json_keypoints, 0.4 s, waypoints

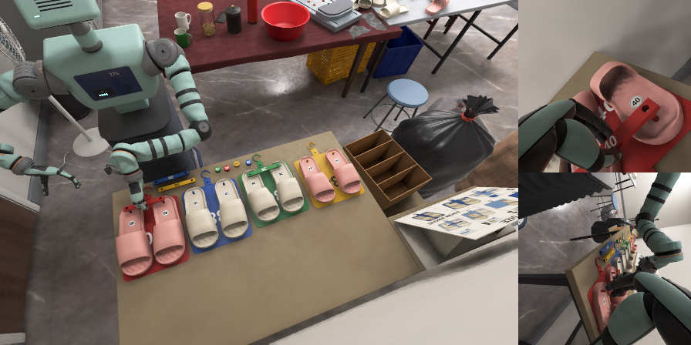R 399 -260 926, 54 1 -84, -1 100 0, 81, tips 12 -13 102, 18 92 103, 4 92 104. L 512 -8 860, 0 -2 -100, -100 -1 0, 14, tips 14 -26 104, 18 -51 105, 4 -52 105. Base. Camera 992 292 1715, -48 16 -86, 32 95 0
{"right": {"points": [334.2, -261.3, 1026.4, 399.9, -310.5, 925.4, 398.6, -209.9, 925.7], "thumb": [12.3, -13.4, 102.2], "index": [18.3, 92.1, 102.7], "middle": [3.7, 92.0, 104.3]}, "left": {"points": [512.0, -5.7, 979.5, 494.9, -8.0, 859.6, 528.4, -7.6, 859.5], "thumb": [13.6, -25.7, 104.4], "index": [17.9, -51.4, 105.3], "middle": [4.0, -52.3, 104.8]}, "base": [0.0, 0.0, 0.000]}

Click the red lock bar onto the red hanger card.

{"right": {"points": [334.2, -261.4, 1026.4, 399.9, -310.5, 925.4, 398.6, -209.9, 925.7], "thumb": [12.4, -13.3, 102.3], "index": [18.3, 91.3, 103.2], "middle": [3.8, 92.3, 104.3]}, "left": {"points": [513.9, -6.1, 965.2, 503.3, -8.3, 845.3, 523.6, -7.9, 845.2], "thumb": [15.0, -37.8, 101.1], "index": [17.3, -42.5, 102.4], "middle": [3.3, -48.9, 103.8]}, "base": [0.0, -0.2, 0.000]}
